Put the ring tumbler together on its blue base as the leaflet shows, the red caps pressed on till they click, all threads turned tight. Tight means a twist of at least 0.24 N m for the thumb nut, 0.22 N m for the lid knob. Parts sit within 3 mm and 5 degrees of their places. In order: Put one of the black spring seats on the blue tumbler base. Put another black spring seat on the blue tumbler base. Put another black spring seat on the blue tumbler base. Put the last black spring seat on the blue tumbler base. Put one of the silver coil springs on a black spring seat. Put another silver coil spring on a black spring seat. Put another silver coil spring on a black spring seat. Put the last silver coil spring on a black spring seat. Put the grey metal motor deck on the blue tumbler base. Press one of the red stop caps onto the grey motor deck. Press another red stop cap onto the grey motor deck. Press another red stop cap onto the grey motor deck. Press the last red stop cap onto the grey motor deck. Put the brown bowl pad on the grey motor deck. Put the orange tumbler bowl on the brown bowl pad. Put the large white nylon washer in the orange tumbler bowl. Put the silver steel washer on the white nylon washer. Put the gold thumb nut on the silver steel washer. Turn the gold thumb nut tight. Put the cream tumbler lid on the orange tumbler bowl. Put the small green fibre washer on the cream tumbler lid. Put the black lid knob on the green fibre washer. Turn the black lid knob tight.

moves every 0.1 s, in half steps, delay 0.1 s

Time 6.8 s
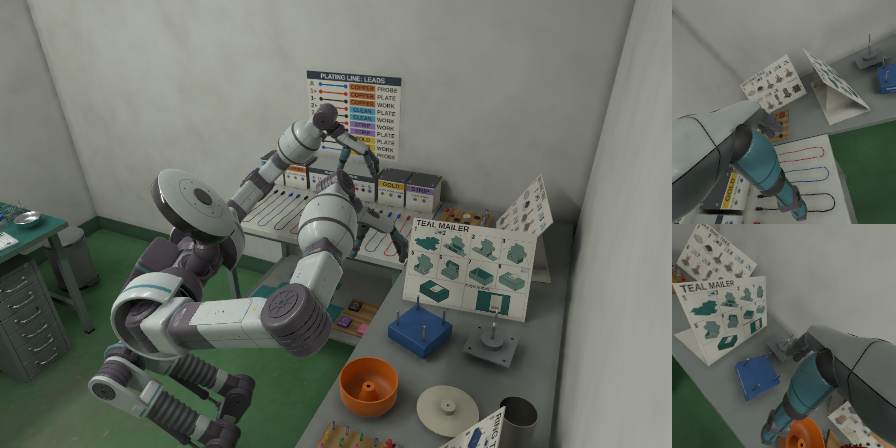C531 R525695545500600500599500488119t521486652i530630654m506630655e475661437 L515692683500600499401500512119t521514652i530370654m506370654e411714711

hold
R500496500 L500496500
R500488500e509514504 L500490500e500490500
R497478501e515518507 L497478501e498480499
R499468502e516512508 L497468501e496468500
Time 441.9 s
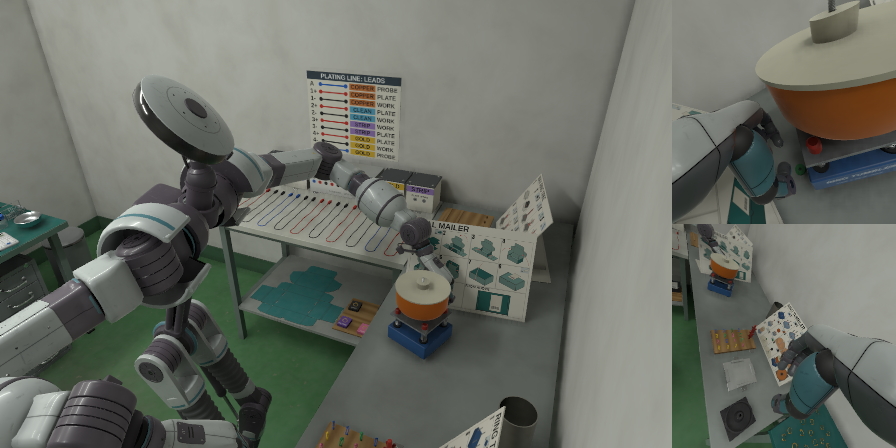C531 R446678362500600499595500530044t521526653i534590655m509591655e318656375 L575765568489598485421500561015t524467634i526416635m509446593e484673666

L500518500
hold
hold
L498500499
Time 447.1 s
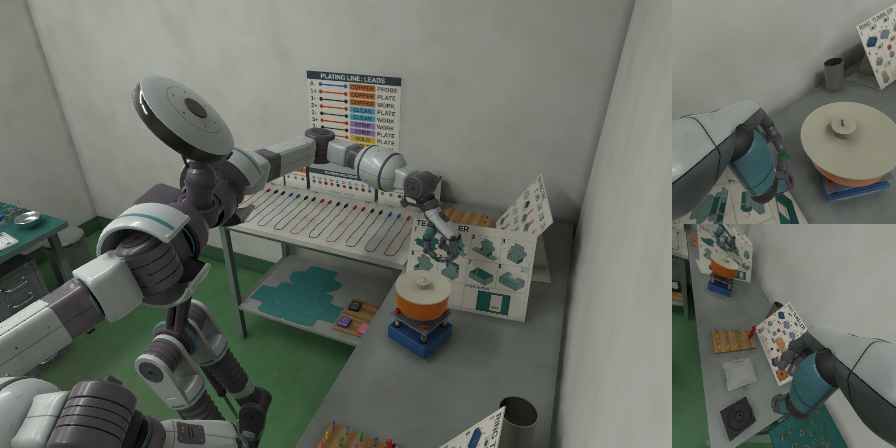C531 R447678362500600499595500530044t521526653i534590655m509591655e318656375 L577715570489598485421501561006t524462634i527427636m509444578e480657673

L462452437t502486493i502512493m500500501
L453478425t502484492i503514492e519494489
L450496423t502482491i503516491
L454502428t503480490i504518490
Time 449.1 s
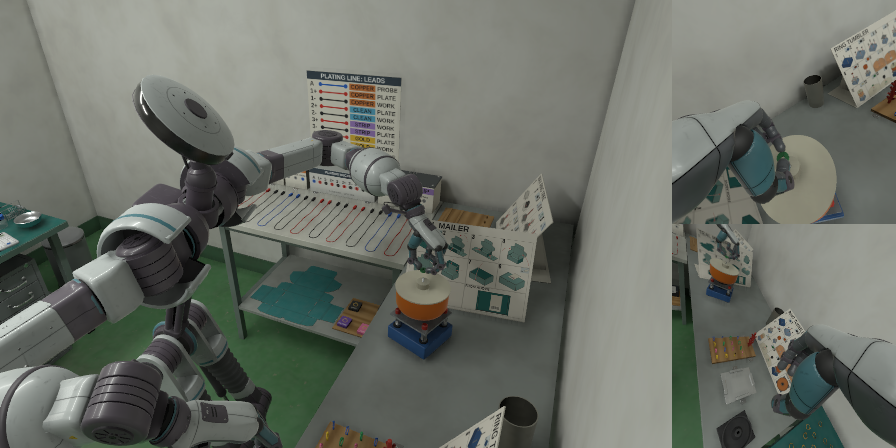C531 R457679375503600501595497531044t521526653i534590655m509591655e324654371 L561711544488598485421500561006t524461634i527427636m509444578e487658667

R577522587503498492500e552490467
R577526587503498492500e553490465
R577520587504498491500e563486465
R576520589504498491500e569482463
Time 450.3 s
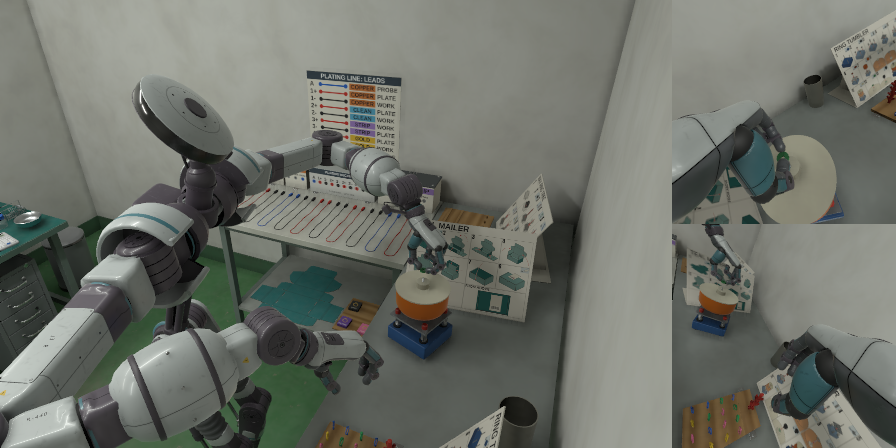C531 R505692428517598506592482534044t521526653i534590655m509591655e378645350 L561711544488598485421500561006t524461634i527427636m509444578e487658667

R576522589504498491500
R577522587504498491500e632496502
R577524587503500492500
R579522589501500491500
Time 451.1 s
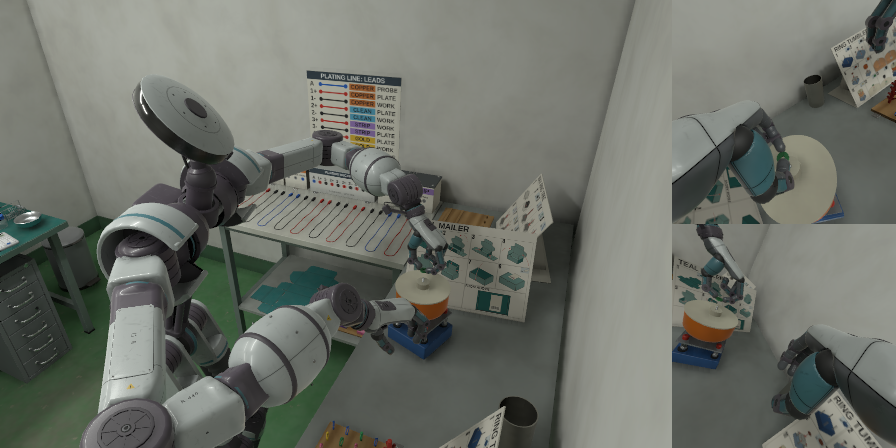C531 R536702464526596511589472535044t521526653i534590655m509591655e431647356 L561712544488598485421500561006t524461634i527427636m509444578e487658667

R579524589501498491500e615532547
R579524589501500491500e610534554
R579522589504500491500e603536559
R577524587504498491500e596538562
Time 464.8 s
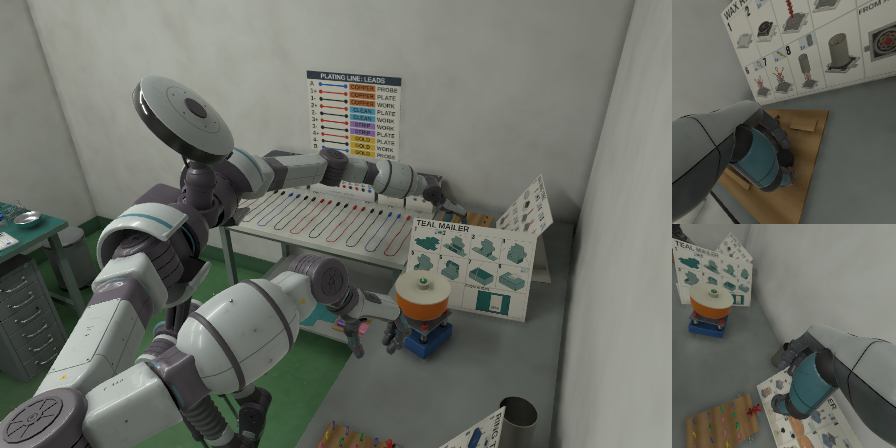C531 R514678434500600500596500530044t521526653i534590655m509591655e404636350 L619770693500600500405500470029t522468653i534418655m509419655e490675661

Lt499500500i500505500m500501500
Lt500499500i500501500m500501500
Lt500492498i499502499m500504498
Lt501484496i499504498m499507497
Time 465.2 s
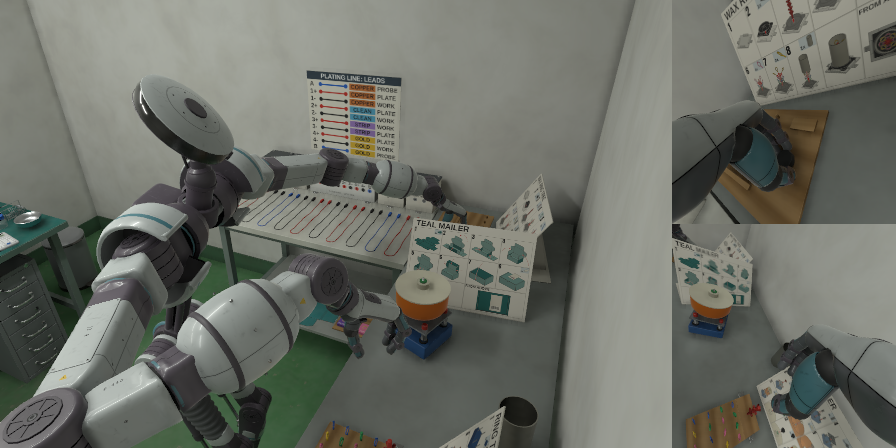C531 R514678434500600500596500530044t521526653i534590655m509591655e404636350 L619770693500600500405500470028t521468654i534420655m509420655e490675661

L500498500t501486496
L500482500t501487497i499506499
L500462500m500507498
L499438502i499507498
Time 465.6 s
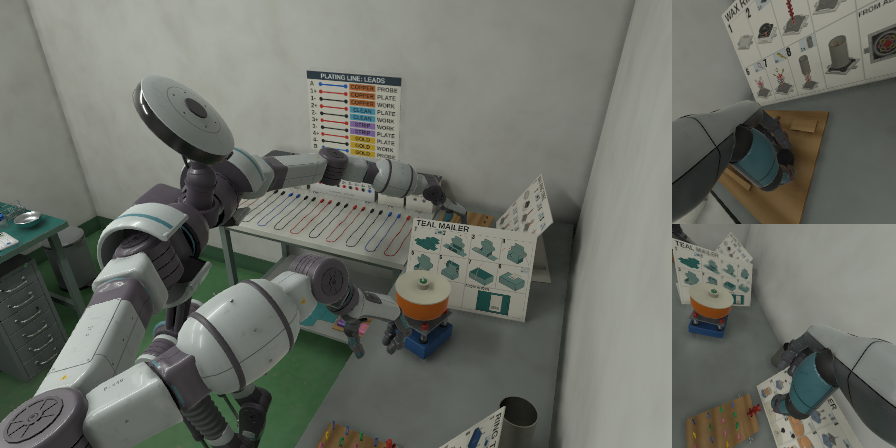C531 R514678434500600500595500530044t521526653i534590655m509591655e404636350 L619767693500600500405500470025t522465653i533420655m508421654e489673663

L497420501t501487497
L500400500t501486497m500508497e479448529
L500390500t501484496i499507498
L499382497500498500500t501483496i499508498
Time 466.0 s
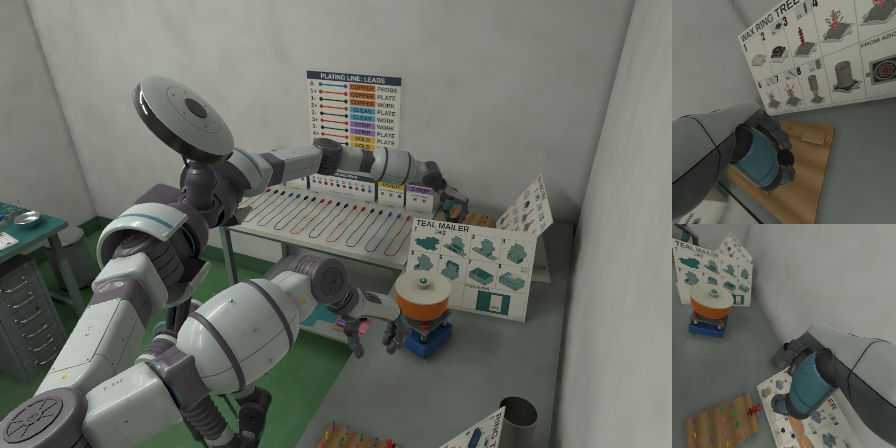C531 R514678434500600500596500530044t521526653i534590655m509591655e404636350 L619748693501600501405501470024t522466653i533420654m509421655e484664669

L499382494500496500500m499509497
L494382487499496502500
L489386476499494502500
L484392459499494502500
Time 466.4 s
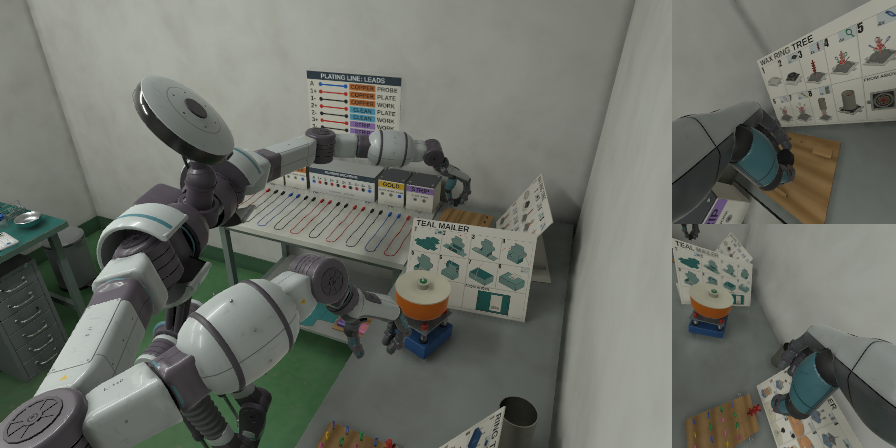C531 R514678434500600500595500530044t521526653i534590655m509591655e404636350 L618724690501600501406501467024t522465653i533420654m508421655e479656673

L478402441500494500500e473464520
L470418424499494502500
L464434408499494502500
L459456398501494503500
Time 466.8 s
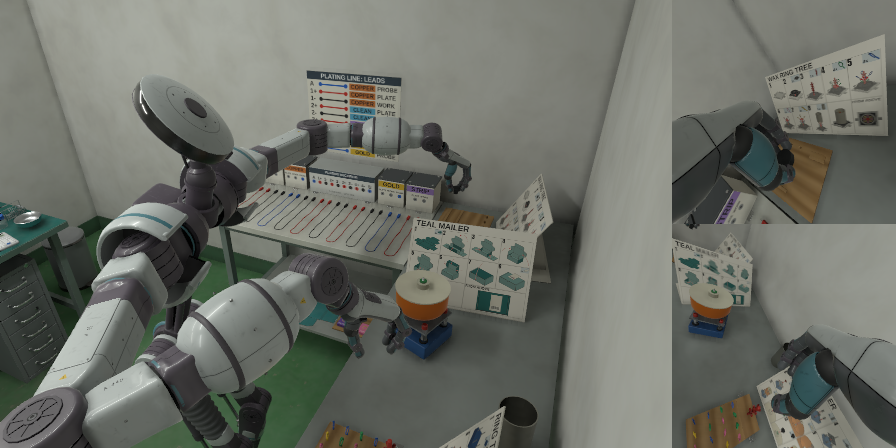C531 R514678434500600500596500530044t521526653i534590655m509591655e404636350 L612706676501600501407501463024t522465653i533420654m508421655e472650678

L458470392499494502500
L456484391499494502500
L457492389499494502500
L456494386499494502500
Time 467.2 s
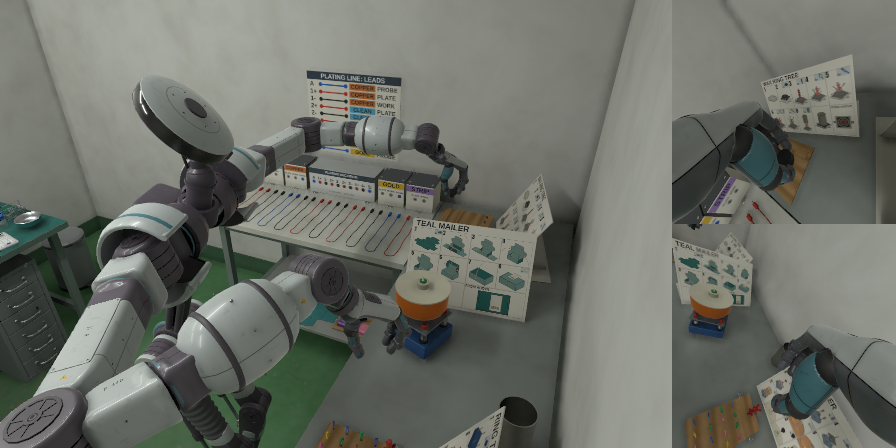C531 R514678434500600500595500530044t521526653i534590655m509591655e404636350 L603702654501600501409501458024t522465653i533420654m508421655e469649680

L456494386499494502500e507494497
L456496386498494503500
L456496386498494503500
L456496386499494502500
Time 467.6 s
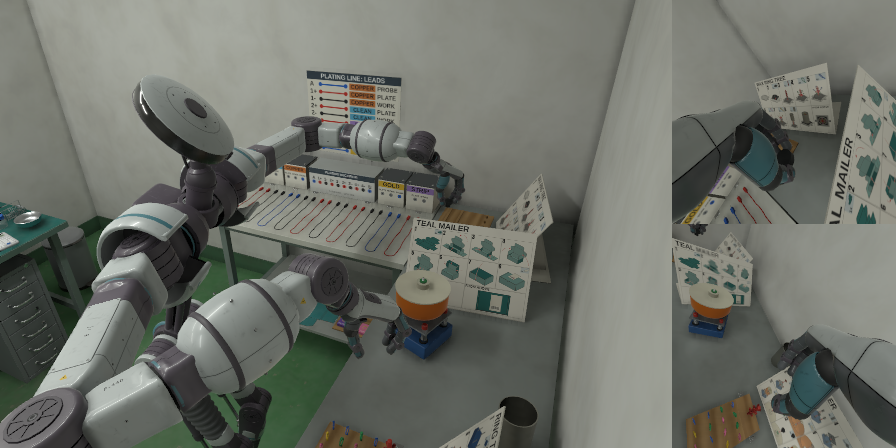C531 R514678434500600500596500530044t521526653i534590655m509591655e404636350 L594700631501600500411501454024t522465653i533420654m508421655e470649679

L456496386499494502500
L456494386499494502500
L456496386500494504500e546500473
L455496385500494504500e552500467
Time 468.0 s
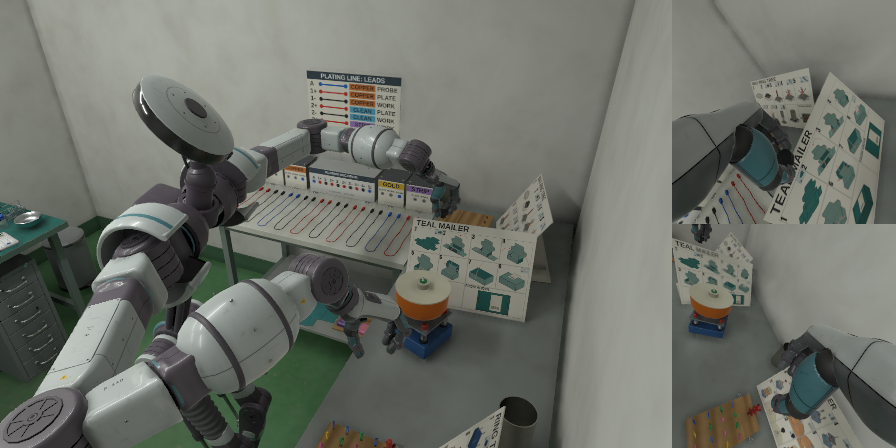C531 R514678434500600500595500530044t521526653i534590655m509591655e404636350 L586699609501600500413501450024t522465653i533420654m508421655e477650675

L456494386501494503500e558502461
L456496386499494502500e560506458
L456496386499494502500e565508451
L456494386499494502500e566506445
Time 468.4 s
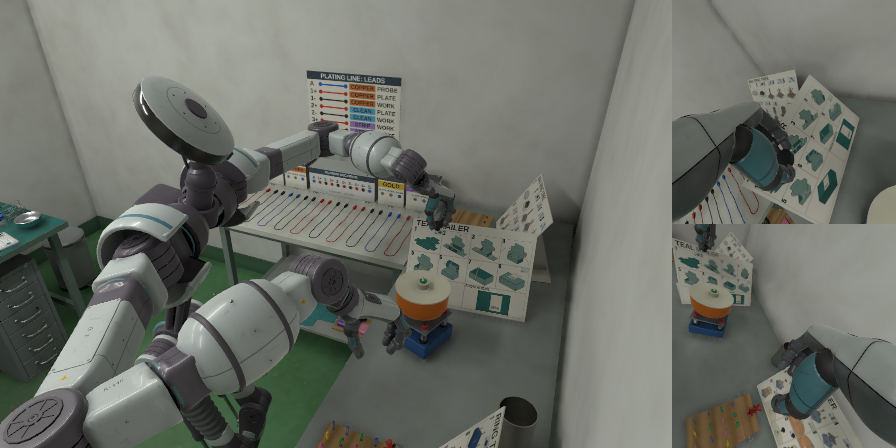C531 R514678434500600500596500530044t521526653i534590655m509591655e404636350 L577697586501600500416501446024t522465653i533420654m508421655e488651668

L455496385501494503500e572506437
L455496385501494503500e575506432
L458498385501494503500e575508427
L458500388501494503500e573494423
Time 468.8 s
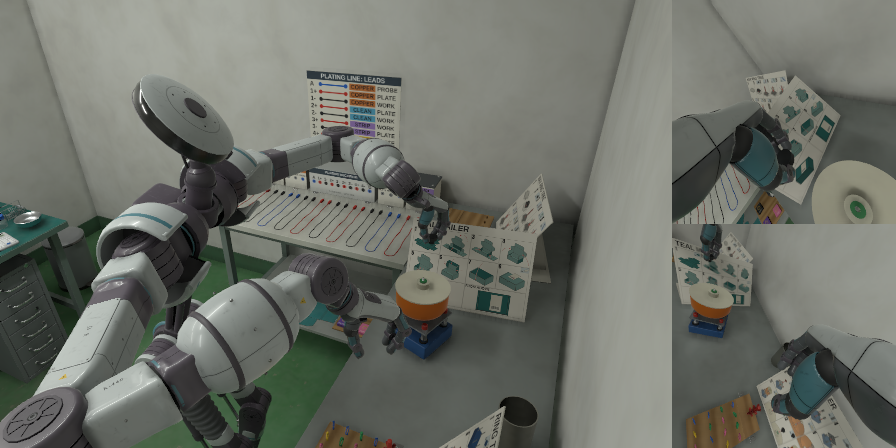C531 R514678434500600500596500530044t521526653i534590655m509591655e404636350 L568696564501600500418501442024t522465653i533420654m508421655e502652655

L459506393499494502500t500483496e567468422
L465530413499494502500e553458432
L475548439e537464450
L487554468501496503500e522488469
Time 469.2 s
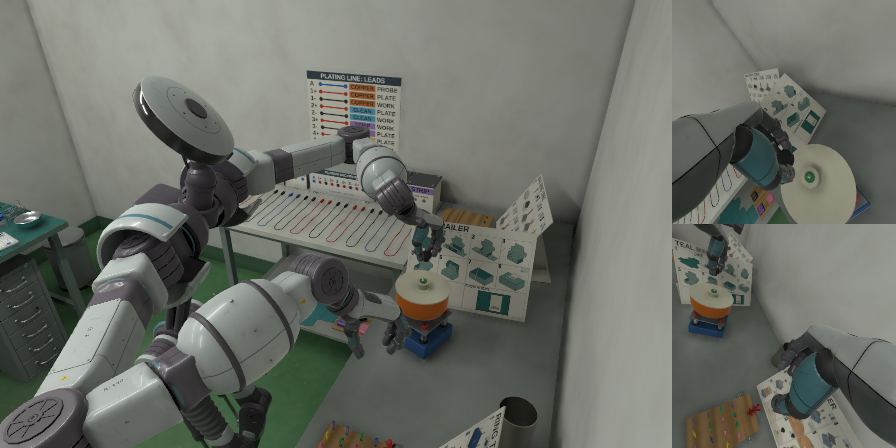C531 R514678434500600500596500530044t521526653i534590655m509591655e404636350 L561699547501600500421500439024t522465653i533420654m508421655e512647644

L494546487e511506483
L499528497
hold
hold
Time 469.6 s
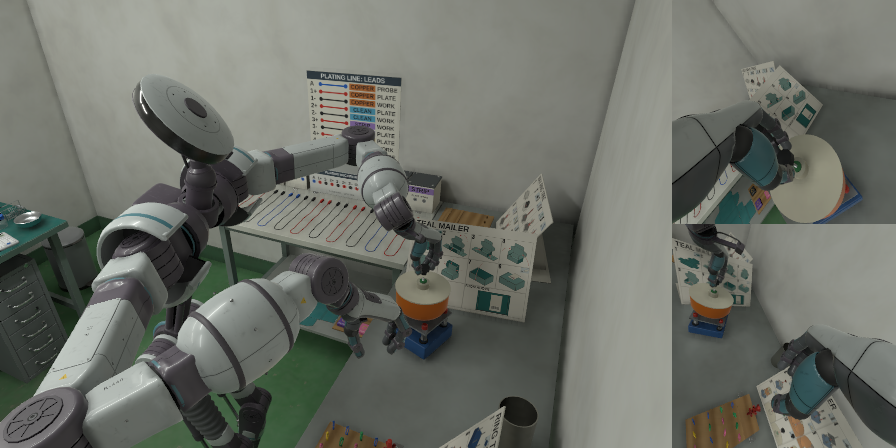C531 R514678434500600500595500530044t521526653i534590655m509591655e404635350 L560707544500600500422500438024t521465653i533420654m508421655e515646639

hold
hold
hold
hold
L500506500497500501500
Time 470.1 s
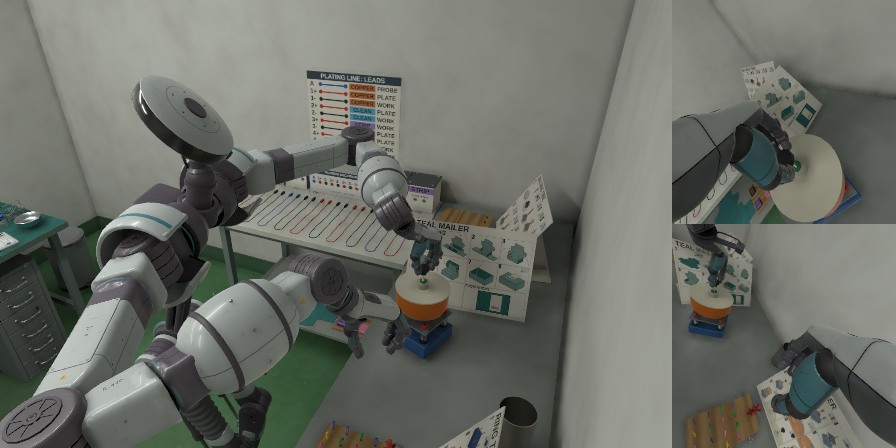C531 R514678434500600500596500530044t521526653i534590655m509591655e404635350 L560707544500600500422500438024t521465653i533420654m508421655e515646639

L501512498
L501516498
L501516498
L500514500
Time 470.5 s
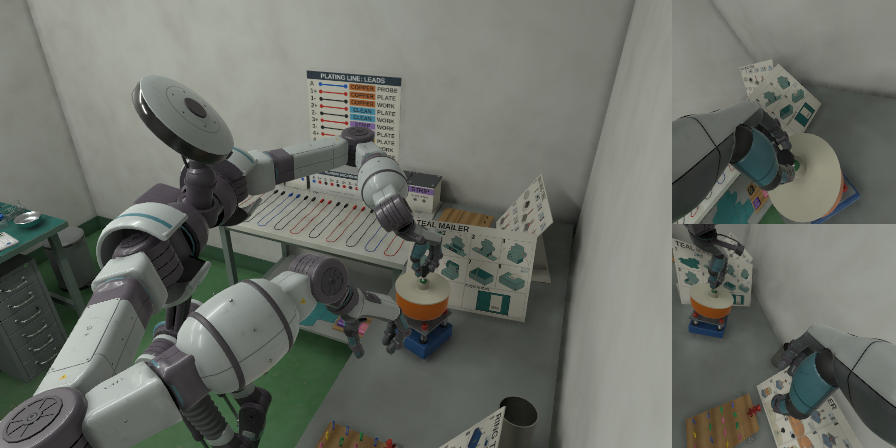C531 R514678434500600500596500530044t521526653i534590655m509591655e404636350 L560709544499600499422499438024t521465653i533420654m508421655e514647639

L500514500
L500510500
L500508500
hold
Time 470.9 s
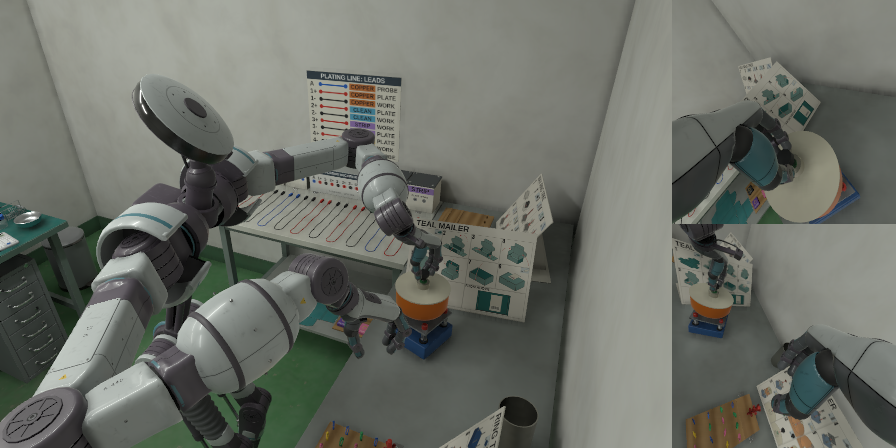C531 R514678434500600500595500530044t521526653i534590655m509591655e404635350 L560712544499600499422499438024t521465653i533420654m508421655e514649639

hold
L500500500500516500500
L498500499501536498500
L498502499500568500500e458488558
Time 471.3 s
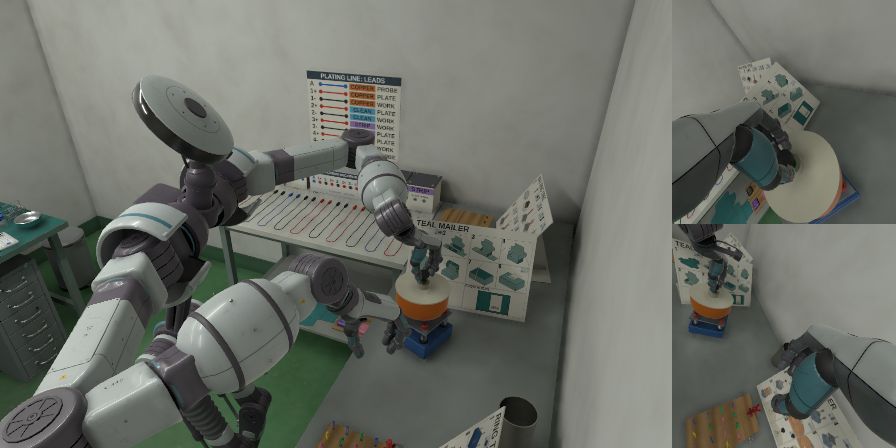C531 R514678434500600500595500530044t521526653i534590655m509591655e404635350 L560712544499600499417499444024t521465653i533421654m508421655e513649642

L500502500500594500500
L499500502497606501500e422490592
L499500502497606501500
L499500502497598501500
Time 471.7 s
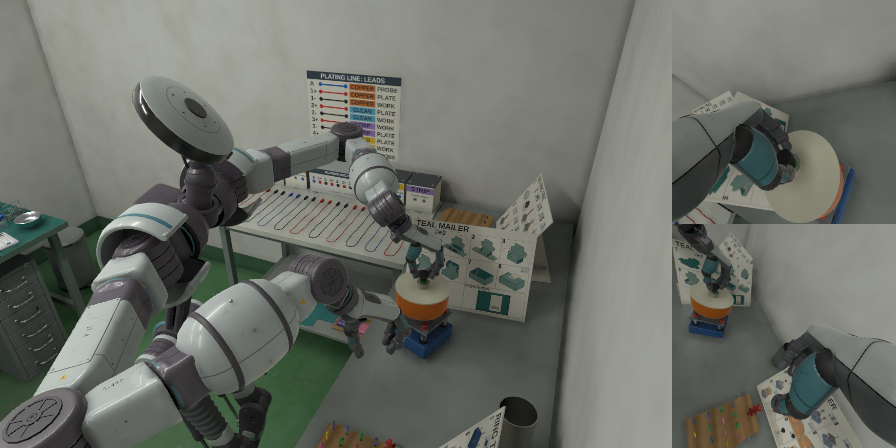C531 R514678434500600500595500530044t521526653i534590655m509591655e404636350 L560712544499600501400499504024t521465653i533421654m508421655e500647657

L499500502496588500500e445488548
L497500501494580501500
L499500502496574502500
L499502502498570503500e489492510
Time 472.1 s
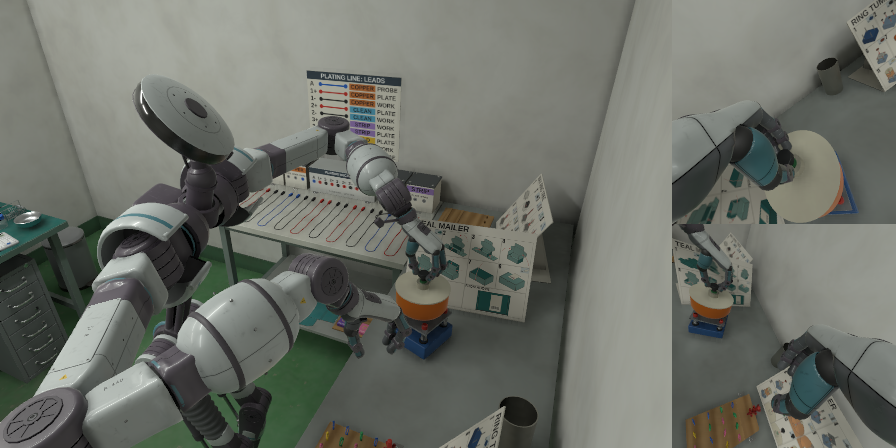C531 R514678434500600500596500530044t521526653i534590655m509591655e404636350 L560712544500600501421499561024t521465653i533420654m508421655e492645665

L500500500498568503500
L500500500496568502500
L500500500497568501500
L500500500499568502500e522526481
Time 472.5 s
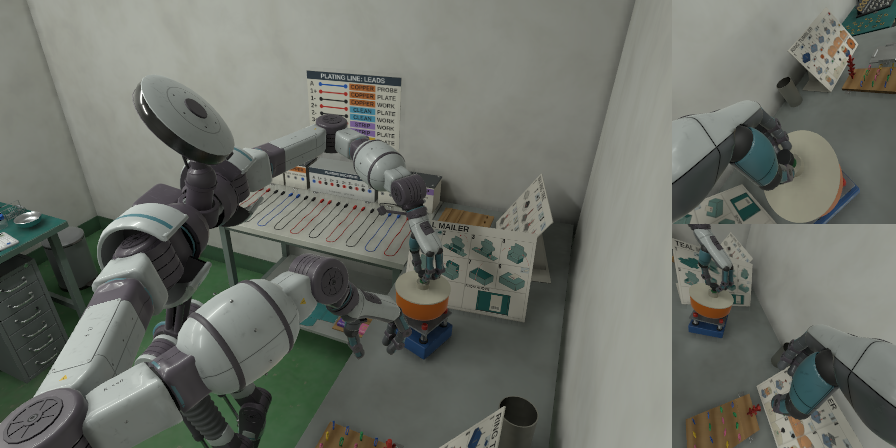C531 R514678434500600500595500530044t521526653i534590655m509591655e404636350 L560712544500600500459500591024t521465653i533420654m508421655e493645664

L500500500501572503500e530540472
L500500500501580503500
L500500500499588502500
L500500500500598500500
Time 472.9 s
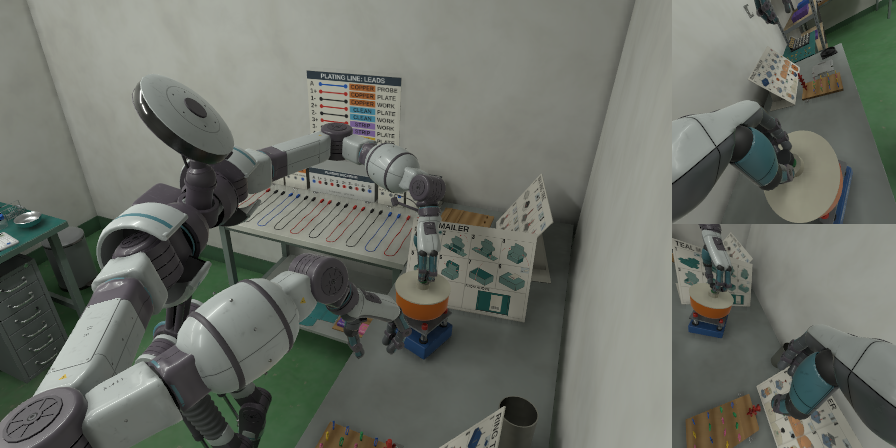C531 R514678434500600499596500530044t521526653i534590655m509591655e404635350 L561712544500600500510500599024t521465653i533421654m508421655e500652657

L500500500502606501500e571510419
L500500500503580502500
L500500500503538502500
hold
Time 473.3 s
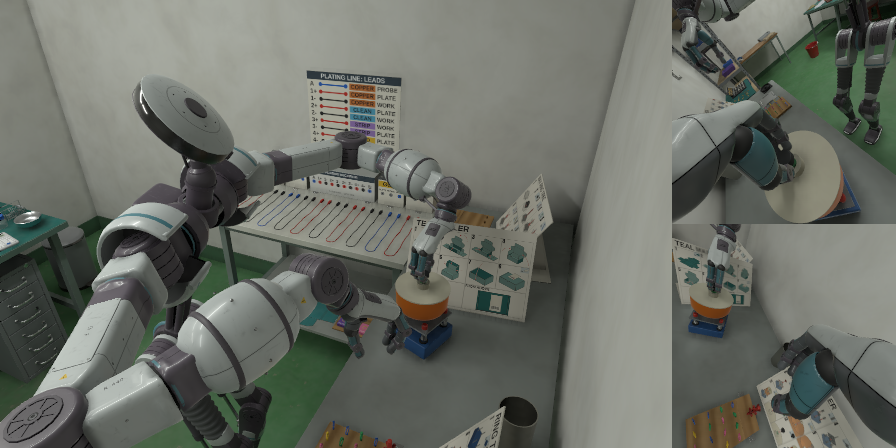C531 R514678434500600500596500530044t521526653i534590655m509591655e404636350 L561712544499600499565501576024t522465653i533421654m508421655e510654646

hold
L500500500502496501500t499485496m501508497
L500500500502490501500t500493498i500503499m500504498
L500500500503478499500t501500500i500499500m499500500
